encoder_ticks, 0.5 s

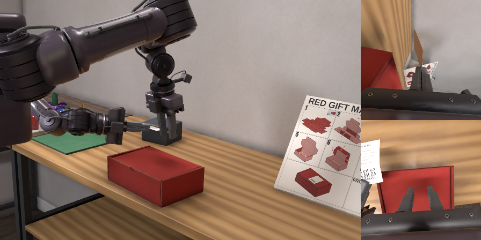R joints 109 13 -111 84 -71 10 -23, 556 -30 164, 17 1 -98, 6 -100 0, 29. L joints 64 55 -112 112 43 -24 -24, 571 100 146, 89 -43 -12, 14 2 99, 0. Torso joints 757. Base. Camera -219 -995 543, 62 74 -26, 77 -64 3
3283,2196,783,3000,1242,2167,1790,29,2773,2674,774,3320,2540,1773,1772,0,757,0,0,2048

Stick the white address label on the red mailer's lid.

3282,2196,782,2999,1243,2166,1790,29,2677,2506,750,3377,2705,1691,1551,0,757,0,0,2048
